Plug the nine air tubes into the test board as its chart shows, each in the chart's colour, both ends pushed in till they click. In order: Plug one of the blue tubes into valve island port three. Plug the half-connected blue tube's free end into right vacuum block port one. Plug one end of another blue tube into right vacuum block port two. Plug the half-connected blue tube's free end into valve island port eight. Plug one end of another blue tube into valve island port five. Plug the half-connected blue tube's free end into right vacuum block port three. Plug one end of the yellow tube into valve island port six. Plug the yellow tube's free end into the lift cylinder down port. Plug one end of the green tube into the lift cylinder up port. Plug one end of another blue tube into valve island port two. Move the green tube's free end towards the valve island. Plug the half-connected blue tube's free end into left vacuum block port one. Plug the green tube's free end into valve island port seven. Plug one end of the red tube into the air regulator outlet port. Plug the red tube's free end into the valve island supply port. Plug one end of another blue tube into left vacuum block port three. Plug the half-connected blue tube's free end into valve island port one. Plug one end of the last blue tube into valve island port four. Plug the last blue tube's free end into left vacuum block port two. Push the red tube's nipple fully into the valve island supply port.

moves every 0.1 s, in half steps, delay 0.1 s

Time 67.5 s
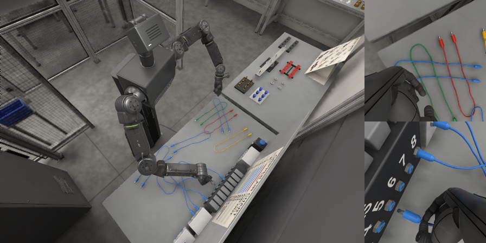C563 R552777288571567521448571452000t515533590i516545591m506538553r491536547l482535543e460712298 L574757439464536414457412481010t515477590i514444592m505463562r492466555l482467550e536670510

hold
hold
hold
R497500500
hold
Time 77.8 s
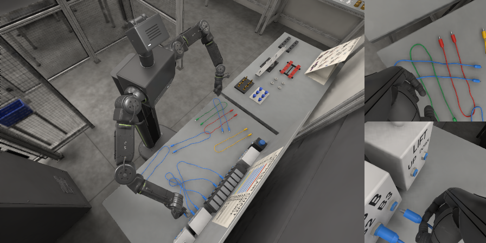C563 R509778243556582511438550439000t515532591i516545592m506538554r492536548l482535543e439697286 L574757439464536414457412481010t515477590i514444592m505463562r492466555l482467550e536670509

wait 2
R499498499
R502498496499498501500
R506498495
R509498492
R512498489
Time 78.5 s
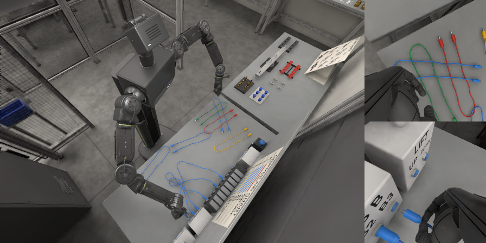C563 R509778242556582511439550439000t515532591i516545592m506538554r492535548l482535544e440697286 L574757439464536414457412481010t515477590i514444592m505463562r492466555l482467550e536670509

R513498485
R515498487
R518498484
R521498481t501505497i501495497
R519498483499500499500t501506497i501494497m500500499r500501499l500500499
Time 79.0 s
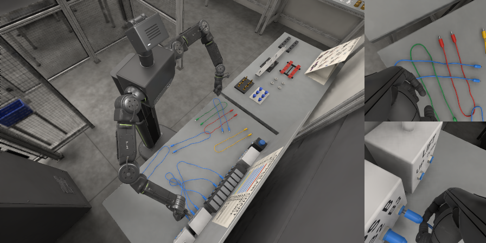C563 R511778240555583511438550439000t514532591i516545592m506538554r492535548l482535544e444698286 L573757440464536414456412481010t515477590i514444592m505463562r492466555l482467550e536670509

Rt502507497i501492496
Rt504508496i501491495
Rt505509496i502490494m500500499r500500499
hold
hold
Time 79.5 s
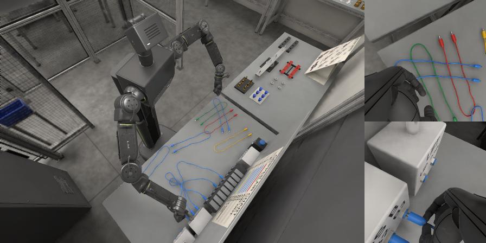C563 R512778238556582511438549439000t510533590i515546592m506538553r492536547l482535543e446699287 L573757440464536414456412482010t515477590i514444592m505463562r492466555l482467550e536671509

hold
hold
R501496501t505508496
R497496506t505505497i499493495m500500501r500500501l500500501
R494496508t504498499i498500497m500500505r500500503l501498502
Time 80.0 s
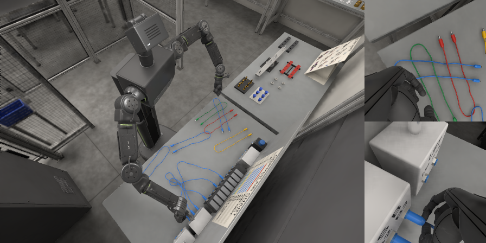C563 R513778238556582510438549439000t511533590i518547593m506538553r492536547l482535543e446699287 L573757439464536414457412481010t515477590i514444592m505463562r492466555l482467550e536671509

R490494509t503492501i498507499m500499507r500499505l500499504
R481486512t503490501i499509500m500500505r500498507l500499506
R473476511i499508501
R464462517503494494500i499504500m500500503r500499503
R458452525506488492500t500499500
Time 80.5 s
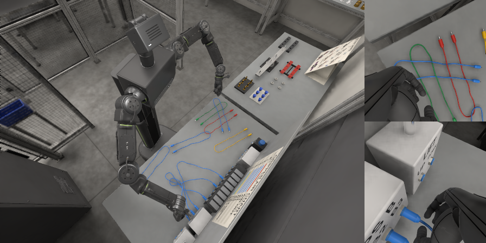C563 R511776240556582510439549438009t515524590i515555591m506537559r492534554l482533549e442697286 L574757439464536414457412481010t515477590i514444592m505463562r492466555l482467550e536670509

R457442539511480485500
R458440555514472479500i500499500
R460442569518468475500
R462446580521464473500
R463454587524462473500
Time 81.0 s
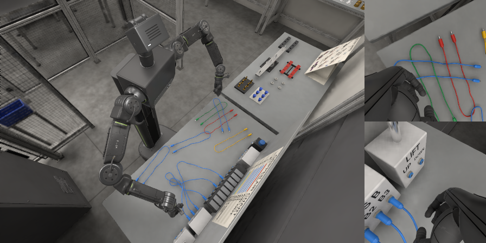C563 R503766248562575523453559435010t515523590i514555591m506537562r492534555l482533550e425687283 L573757439464536414457412481010t515477590i514444592m505463562r492466555l482467550e536670509

R464462592525462474500
R467470595527462476500
R468476596527464476500
R470482598528464477500
R470486598528464480500
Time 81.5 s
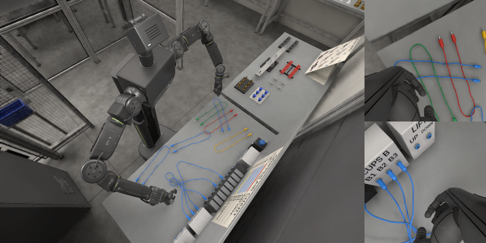C563 R496758268564558551481576437010t515523590i514555591m506537562r492534555l482533550e413675284 L574757439464536414457412481010t515477590i514444592m505463562r492466555l482467550e536671509

R470498598529462482500
R473506592528464483500
R481508566520474487500
R490504536
hold
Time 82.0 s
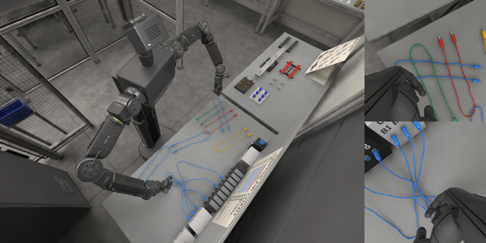C563 R491757287555539574504587451010t515523590i514555591m506537562r492534555l482533550e410671285 L574757439464536414457412481010t515477590i514444592m505463562r492466555l482467550e536671509

R497500506
R497500503501498499500
hold
hold
hold
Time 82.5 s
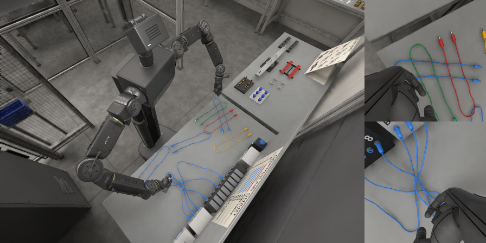C563 R490757289553536576507588453010t515523590i514555591m506537562r492534555l482533550e410672285 L574757439464536414457412481010t515477590i514444592m505463562r492466555l482467550e536671509

hold
B501503503
B504510513
B507521528
B510532542
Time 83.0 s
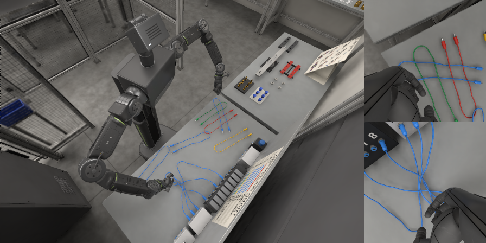C563 R495757291551536578509588454010t515523590i514555591m506537562r492534555l482533550e413672285 L574756443466537413457412480010t515477590i514444592m505463562r492466555l482467550e536671512

B513542553
B516550562
B517555569
B517557573
B517557573
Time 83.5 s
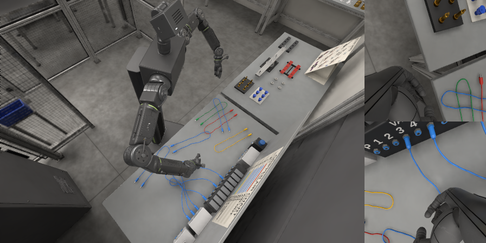C563 R539757324533536587519588456010t515523590i514555591m506537562r492534555l482533550e456672298 L583757491486536408463412471010t515477590i514444592m505463562r492466555l482467550e530671545

B516554570
B515550564
B513543555
B511534543
B508523530
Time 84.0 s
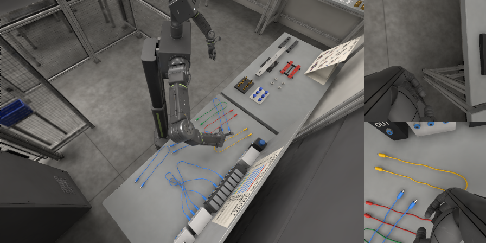C563 R575757369511537592529588462010t515523590i514555591m506537562r492534555l482533550e503672324 L578757541508536407471412464010t515477590i514444592m505463562r492466555l482467550e513670582

B504512516
hold
hold
hold
hold
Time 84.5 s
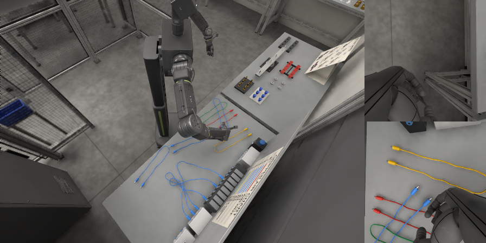C563 R580757375507536593530588463010t515523590i514555591m506537562r492534555l482533550e513672332 L575756547512536408472412462010t515477590i514444592m505463562r492466555l482467550e508670589

hold
hold
hold
hold
R497500497
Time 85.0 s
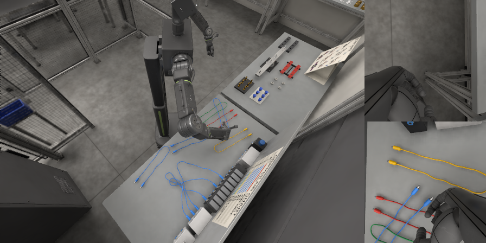C563 R580757376507536593530588463010t515523590i514555591m506537562r492534555l482533550e513672332 L576757548512536407472412462010t515477590i514444592m505463562r492466555l482467550e508671589

hold
hold
hold
R517480504486500496500
R538464506471500491500
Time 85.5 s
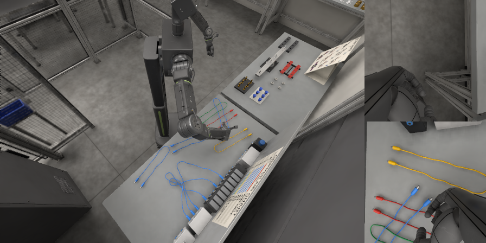C563 R581757376507536593530588463010t515523590i514555591m506537562r492534555l482533550e513672332 L576757548512536408472412462010t515477590i514444592m505463562r492466555l482467550e508671589

R563464505458498487500
R582478498454500485500
R592498492453500483500
R598512486453500483500
R599522484453502483500
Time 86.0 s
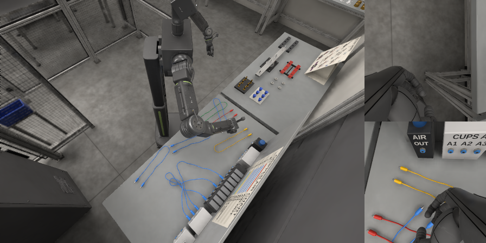C563 R595754376510560579538571441010t515523590i514555591m506537562r492534555l482533550e516675333 L576757548512536408472412462010t515477590i514444592m505463562r492466555l482467550e508671589

R597530485453502483500
R591538485453502483500
R588544487453500483500
R583552487453500483500
R578560488453500483500
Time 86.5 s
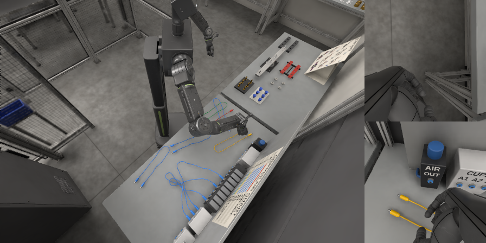C563 R615761372518581556544545422010t515523590i514555591m506537562r492534555l482533550e527690339 L576757548512536408472412462010t515477590i514444592m505463562r492466555l482467550e508670589

R573568488453500483500
R564576490453500483500
R553584493451500482500e550564573
R540586496453500483500
R523564498465500488500
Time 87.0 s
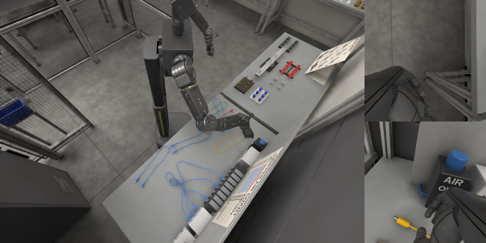C563 R629776368528592528548512413010t515523590i514555591m506537562r492534555l482533550e538703352 L576757548512536408472412462010t515477590i514444592m505463562r492466555l482467550e508670589

R508538500
hold
hold
hold
R497500500
